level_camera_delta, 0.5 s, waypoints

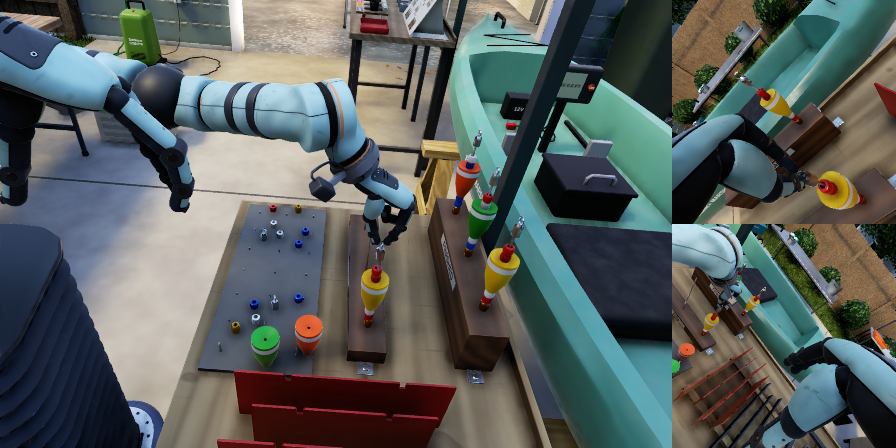R -141 170 230, 0 100 0, 99 0 14, 81, tips 13 -10 103, 18 89 104, 3 90 105. L 98 398 463, 0 100 0, -100 0 -4, 0, tips 12 -28 105, 14 -44 105, 5 -38 54. Base. Camera 616, 5 63 77, 100 -7 0

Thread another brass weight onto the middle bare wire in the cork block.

R500500500500500500500 L454495520492489496523t501514499i498481500m500501507 B500500500
